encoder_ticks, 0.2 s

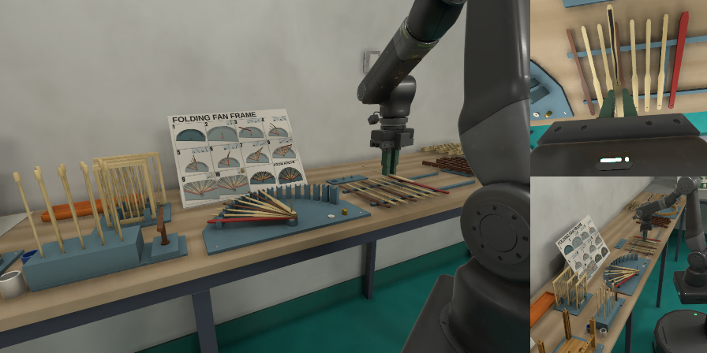R joints 39 25 95 0 60 -14, 349 -317 67, 1 0 -100, -43 -90 -1, 13. Torso joints 334. Base. Camera 97 425 266, 70 -67 -27, -70 -71 -6
2493,2334,3131,2053,2725,1894,13,334,0,0,2048

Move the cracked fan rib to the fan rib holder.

2570,2374,3098,2049,2716,1813,9,334,0,0,2048
